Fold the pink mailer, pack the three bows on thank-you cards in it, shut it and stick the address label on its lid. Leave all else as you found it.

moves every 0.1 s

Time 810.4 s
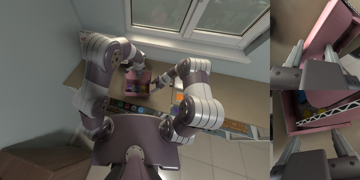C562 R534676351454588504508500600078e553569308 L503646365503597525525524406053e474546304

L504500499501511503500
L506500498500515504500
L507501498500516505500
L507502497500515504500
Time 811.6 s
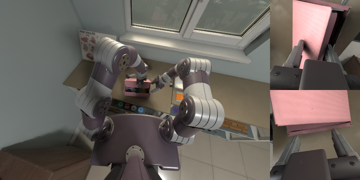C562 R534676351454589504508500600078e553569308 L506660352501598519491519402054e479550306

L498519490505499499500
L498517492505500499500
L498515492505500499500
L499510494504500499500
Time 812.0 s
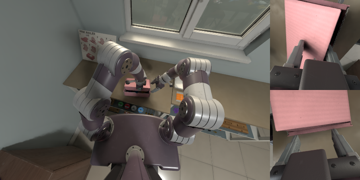C562 R534676351454588504508500600078e553569308 L506667349503596527491527404052e481553304

hold
L499501498
hold
hold
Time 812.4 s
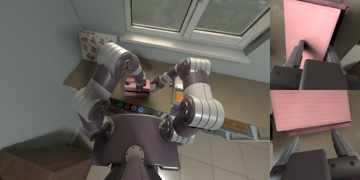C562 R534676351454588504508500600078e553569308 L506667348503596528491528405052e481553304

L498502490492499501510
L497504483485500502500
L498510484483500501500
L499514488486500501500
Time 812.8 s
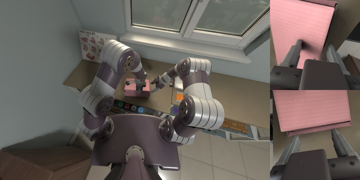C562 R534676351454588503508501600078e553569308 L505669343501599513491513401063e482553307

L500515493490500500500
L500513497493500500500
L499511499
L499508500
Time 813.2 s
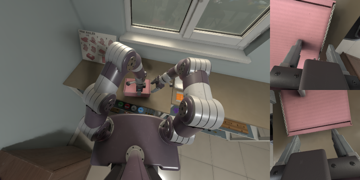C562 R534676351454588503508501600078e553570308 L505675342500600502491502400062e484558312

hold
L499501500
L499491499
L499482499
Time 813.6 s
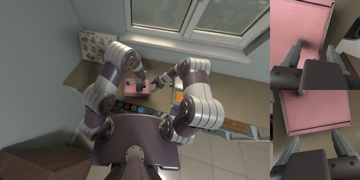C562 R534676351453588503508501600078e553569308 L505672341500600502491502400062e484557311

L499484500
L499494500
hold
hold
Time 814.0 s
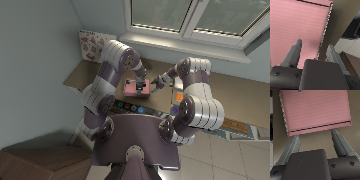C562 R534676351454588503508501600078e553570308 L505670342500600502491502400062e482555310

R498505498500501499460 L489484508505502499468
R498505498500501499460 L479472518510504497500
R498505498501500499460 L473478531518506495500
R498503500501500499486 L472490541524508495500
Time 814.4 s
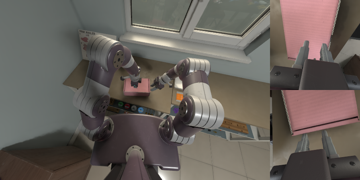C562 R533677351454589503509501600028e553570308 L496662352506598521485522404030e475549306

R500494500 L478496537523508495500
R500486498 L485497527519507495500
R501482498 L486496523516506496500
R500481499500500499500 L484496523516505496500
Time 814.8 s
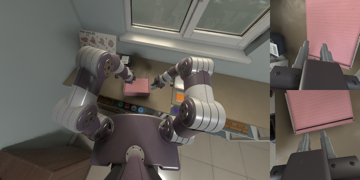C562 R534672351454589504509500600028e553567306 L490662364517588545478548415030e466554301

R498477504500500495500 L482498529519506495500
R496472509501500492500 L480499533521507495500
R494472513501500487500 L478499536522508494500e482537494
R490479520501501479500e490489499 L476500542522508493500e484526521
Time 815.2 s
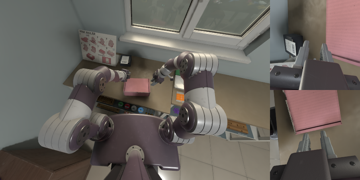C562 R532661356469595505509498600028e548559303 L482662380531569565475572435030e457570295

R488487524501501477500e474495504 L473503548520506491500e483525536
R492493516501501486500e484499504 L476508548513505490500e481529541
Re495499502 L480510545508504489500e481530542
L482512542505504489500
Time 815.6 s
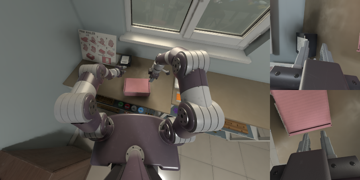C562 R530659360486599506510495599028e542558303 L473666400545552572483585449030e450581312

L483512542504504489500
L483513543504503489500
L485511536503503490500
L491506518
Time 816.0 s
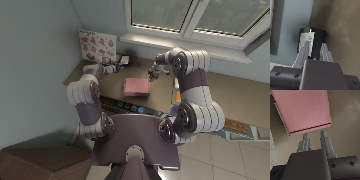C562 R530659360486599506510495599028e542558302 L467672416557542571494588453030e442596326

hold
hold
hold
hold
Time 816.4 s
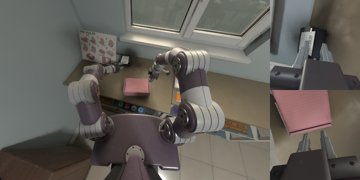C562 R530659360486599506510495599028e542558303 L467672417556542571494588453030e441598328

hold
hold
hold
R501499498e500505497 L502502509
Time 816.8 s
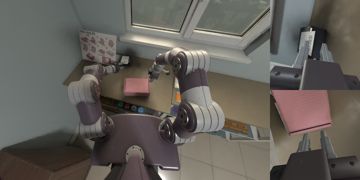C562 R530658360486599506510495599028e542557303 L467672417556542571494588453030e441598328

L504505519
L504505520
R500499500 L504502516
L503502513
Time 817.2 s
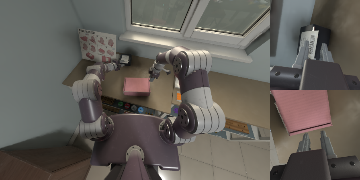C562 R530657360486599506510495599028e542557302 L468673425557542571494588453030e442602331

L502501510
L501500505
L500499501
hold
hold
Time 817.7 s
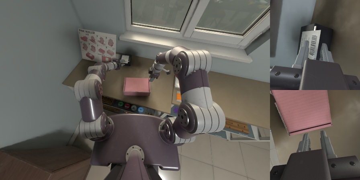C562 R530657360486599506510495599028e542557302 L469673428556542571494588453030e442604333

hold
hold
L501498499
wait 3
L500499499500501500470
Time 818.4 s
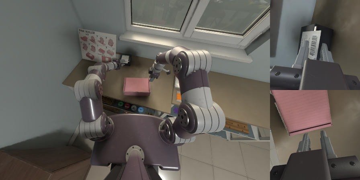C562 R530657360486599506510495599028e542557302 L469673428556542571494588453029e442604333

hold
hold
hold
hold
